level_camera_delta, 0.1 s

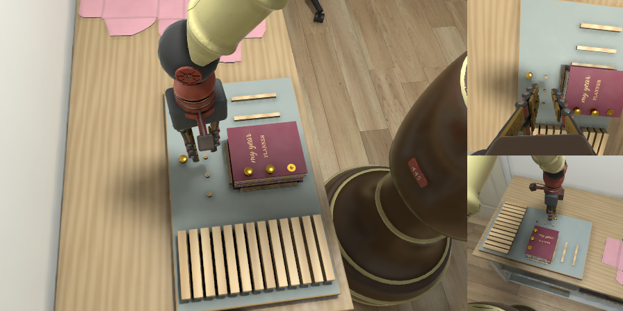R -51 671 335, 1 100 0, 97 -1 26, 26. Base. Camera 1555, 1 91 42, 100 -1 0

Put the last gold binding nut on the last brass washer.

R465504509499481501500 B500500500
